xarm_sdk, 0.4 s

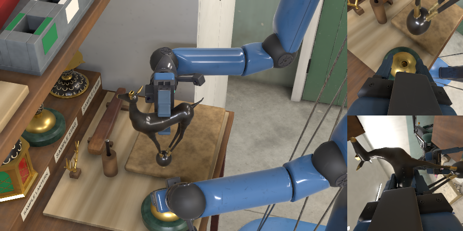R 518 -26 282, 26 97 -1, 0 -1 -100, 48. L 525 34 85, 0 -68 -73, -100 0 0, 64. Base. Camera 741 825 1118, -20 -70 -68, -96 27 1
right.set_servo_cartesian([518.2, -25.7, 282.2, -90.5, -0.2, -15.1])
right.set_gripper_position(434)
left.set_servo_cartesian([525.1, 34.3, 85.2, -179.9, -43.1, -89.8])
left.set_gripper_position(575)
base.move(0.0, 0.0, 0.0)

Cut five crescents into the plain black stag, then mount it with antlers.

right.set_servo_cartesian([520.0, 0.0, 278.1, -90.0, -0.7, -15.6])
right.set_gripper_position(344)
left.set_servo_cartesian([524.2, 37.0, 83.0, -179.7, -44.2, -90.0])
left.set_gripper_position(846)
base.move(-0.1, 0.1, 0.0)
